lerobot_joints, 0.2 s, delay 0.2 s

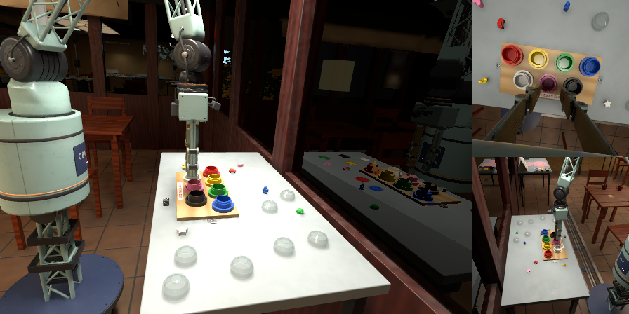R joints 29 37 129 0 14 -29, 542 -286 83, 0 0 -100, 0 -100 0, 55. Torso joints 220. Base. Camera 482 -1079 385, 24 92 -31, 97 -23 7
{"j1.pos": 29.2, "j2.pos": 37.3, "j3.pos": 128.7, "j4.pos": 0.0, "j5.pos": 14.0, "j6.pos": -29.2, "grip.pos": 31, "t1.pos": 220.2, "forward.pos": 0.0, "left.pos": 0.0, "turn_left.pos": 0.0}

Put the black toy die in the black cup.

{"j1.pos": 36.6, "j2.pos": 37.6, "j3.pos": 132.0, "j4.pos": 0.5, "j5.pos": 10.3, "j6.pos": -36.3, "grip.pos": 25, "t1.pos": 220.0, "forward.pos": 0.0, "left.pos": -0.1, "turn_left.pos": 0.0}
